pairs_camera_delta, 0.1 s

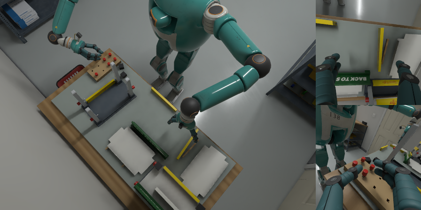R -320 -278 1160, 92 32 20, -10 71 -70, 26, tips 0 -22 146, 12 21 146, -12 21 147. L 117 118 990, -1 47 88, 75 59 -31, 126, tips 0 75 146, 12 -74 146, -12 -74 147. Base. Camera 1092, 1 -34 -94

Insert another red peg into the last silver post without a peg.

R: position x=+1 y=+2 z=+5 rotation rx=+2.5 ry=+1.6 rz=+0.0 grip=-1 thumb thumb_x=+0 thumb_y=+0 thumb_z=-1 index index_x=+0 index_y=+0 index_z=+0 middle middle_x=+0 middle_y=+0 middle_z=+0 | L: position x=+0 y=+0 z=+0 thumb thumb_x=+0 thumb_y=+0 thumb_z=+0 index index_x=+0 index_y=+0 index_z=+0 middle middle_x=+0 middle_y=+0 middle_z=+0 | base forward=+0 left=+0 turn_left=+0.0
